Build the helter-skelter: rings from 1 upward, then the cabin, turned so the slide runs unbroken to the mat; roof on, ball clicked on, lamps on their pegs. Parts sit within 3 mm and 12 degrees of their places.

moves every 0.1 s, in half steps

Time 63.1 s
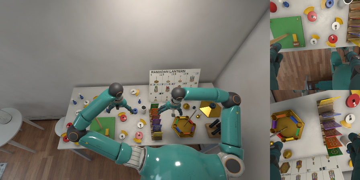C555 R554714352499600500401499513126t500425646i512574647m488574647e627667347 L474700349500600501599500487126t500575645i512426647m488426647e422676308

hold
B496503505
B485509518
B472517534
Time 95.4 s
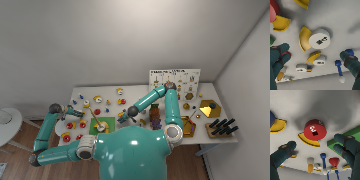C555 R472764370466590527437500422073t500454645i512544646m488545647e556698391 L376762380522590537415499553101t500560645i512442647m488442647e353725287

R491544504t500505500i500495500m500495500
R495538503500504500500t500505500i500495500m500495500
R500530500t500505500i500495500m500495500
R500522500t500505500i500495500m500495500
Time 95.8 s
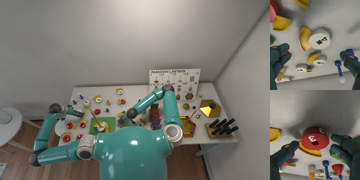C555 R471772370467590528435500424061t500460645i512538646m488539647e554705390 L376761381522590537415499553101t500560645i512442647m488442647e353725287

R500512500t500505500i500495500m500495500
R500504500t500505500i500495500m500495500
Rt500505500i500495500m500495500
Rt500505500i500495500m500495500
Rt500501500i500499500m500499500
Rt500509498i500494499m500494499
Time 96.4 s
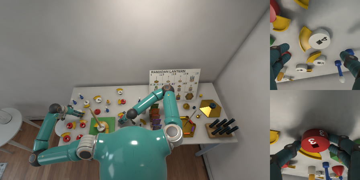C555 R471773370467590528435500424052t500465646i512534647m488534647e554706390 L376761381522590537415499553101t500560645i512442647m488442647e353725287

Rt500517496i500488498m500487498
Rt500523493i500483496m500483496
Rt500522494m500483496
Rt500522494i500482496m500481496
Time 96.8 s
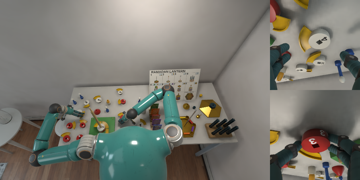C555 R471773370467590528435500424049t500467645i512533646m488533647e554706390 L376761381522590537415499553101t500560645i512442647m488442647e353725287

R500494500
R500466500
R498432500i500482496
R498402500500498498500e500422500
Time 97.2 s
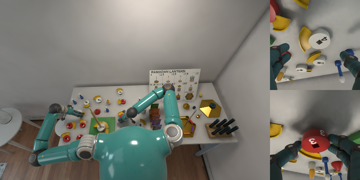C555 R471765370467590528435500424049t500467645i512533646m488533647e555701391 L376761381522590537415499553101t500560645i512442647m488442647e353725287

R496384499500492498500e509408498
R491380496500472500500e523414491 L500500500
R486384490500452500500e530428487
R480388491500438500500e528438486
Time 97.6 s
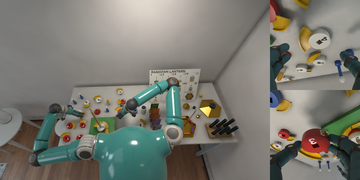C555 R469740369463590521452501413049t500467645i512533646m488533647e558683389 L376761381522590537415499553101t500560645i512442647m488442647e353725287

R474398490498430500500
R472400489500426500500
R474400490500424500500
R474402490500424498500
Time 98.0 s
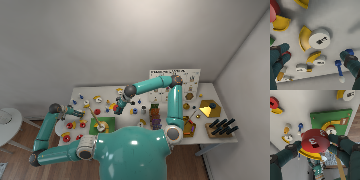C555 R464718366457590499503500400049t500467645i512533646m488533647e560676387 L376761381522590537415499553101t500560645i512442647m488442647e353725287

R472404489500426500500
R470402487500424500500
R472402487500424500500e428474493
R470402487500426500500e419464485
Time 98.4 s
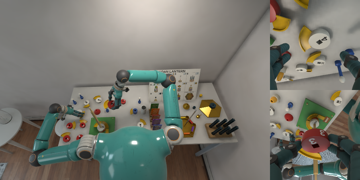C555 R458696363465591477555500417049t500467645i512533646m488533647e547672387 L376761381522590537415499553101t500560645i512442647m488442647e353725287

R466402486502426500500
R451408480502428500500
R435420470500434500500
R412446454500450500500
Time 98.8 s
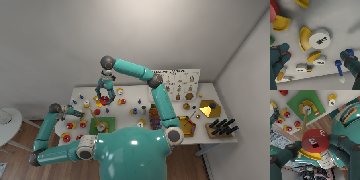C555 R448677359481590462590500456049t500467645i512533646m488533647e523663379 L376761381522590537415499553101t500560645i512442647m488442647e353725287

R398472447500468500500e376462415
R409494452502484500500e405474424
R432506465e437490446
R464508485e469498474
